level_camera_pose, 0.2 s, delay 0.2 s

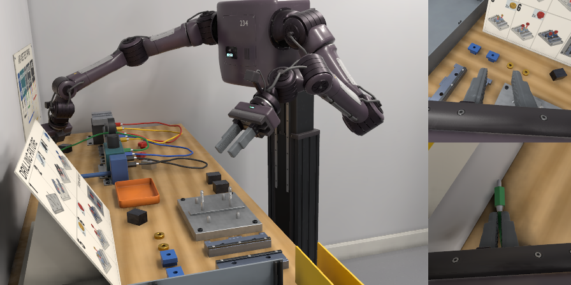R -647 491 1816, -46 79 41, 67 0 74, 5. L 18 300 1041, -65 58 -49, -60 0 80, 34. Base. Camera 1358, -1 26 96, 100 4 0
R338623704454579541567500574005 L504575510435558451440500580034 B500500500

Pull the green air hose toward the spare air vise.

R340614706454579541566500576000
